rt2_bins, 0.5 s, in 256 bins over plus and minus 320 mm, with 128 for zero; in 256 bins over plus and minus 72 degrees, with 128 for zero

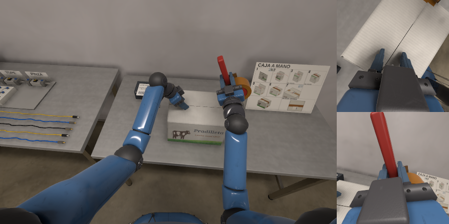R 639 -249 382, 99 -2 16, -9 -90 43, 27. L 643 -79 210, 19 -54 -82, -94 -33 0, 46. Base. Head 0 52. Camera 103 -1 816, 62 0 -78, 0 -100 0

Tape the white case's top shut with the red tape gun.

0 131 160 122 107 130 128 255 121 136 149 121 125 129 129 128 128 128 128 128
